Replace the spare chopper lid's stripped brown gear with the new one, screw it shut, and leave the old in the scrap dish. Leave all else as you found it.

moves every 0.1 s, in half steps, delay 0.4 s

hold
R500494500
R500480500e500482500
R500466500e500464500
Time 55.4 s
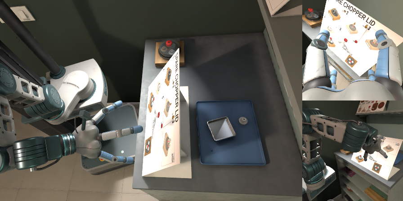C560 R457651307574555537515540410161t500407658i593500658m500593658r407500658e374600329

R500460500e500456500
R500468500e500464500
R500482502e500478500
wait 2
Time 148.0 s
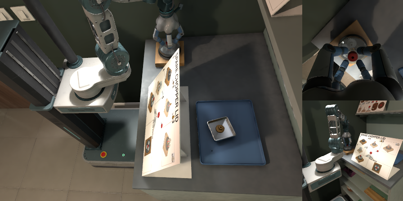C560 R499681434500600500517500401041t500470657i530500657m500530657r470500657e443587398

R500502500500396502500
R500500500500394502500
R500500500500394500500
R500500500500396500500
R500500500500396500500
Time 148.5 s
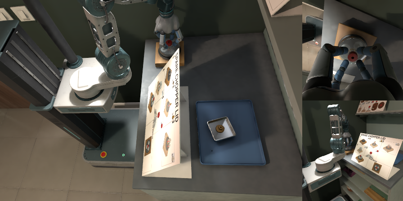C560 R499681434500600500592500460041t500470657i530500657m500530657r470500657e445587394

R502500500500394500500
R500502500500394500500
R500502500500394500500
R500500500500396500500
R500500500500396500500
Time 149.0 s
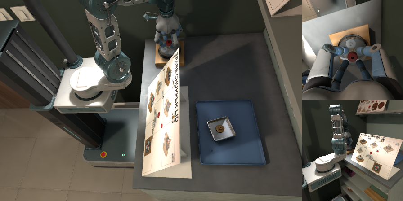C560 R499681434500600500583500556041t500470657i530500657m500530657r470500657e447588391

R500500500500394500500
R500500500500394500500
R500500500500396500500
R500502500500398500500
R500500498500406500500
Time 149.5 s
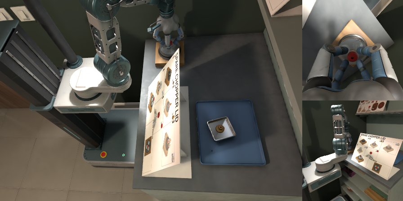C560 R499682434500600500499500600041t500470657i530500657m500530657r470500657e449588389

R500500500500420500500
R500500500500452500500
hold
hold
hold
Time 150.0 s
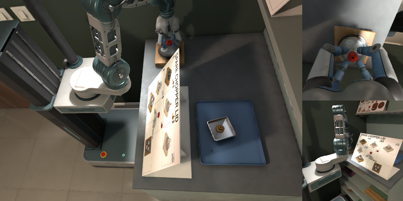C560 R499682434500600500419500558041t500470657i530500657m500530657r470500657e451589388

Rt500504500i496500500m500496500r504500500
hold
Rt500504500r504500500
Rt500504500i496500500m500496500r504500500
Rt500504500m500496500r504500500
Rt500504500i496500500r504500500
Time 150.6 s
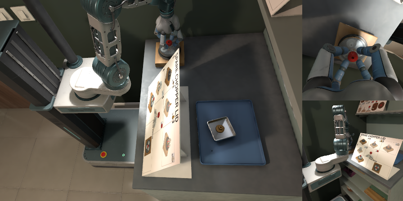C560 R499682434500600500412500547038t500472657i528500657m500528657r472500657e451589388

Rt500504500i496500500m500496500r504500500
Rt500504500m500496500r504500500
Rt500499500i501500500m500501500r505500500
Rt500503498i495500498m500496498r505500498
Rt500507496i489500495m500490495r510500495
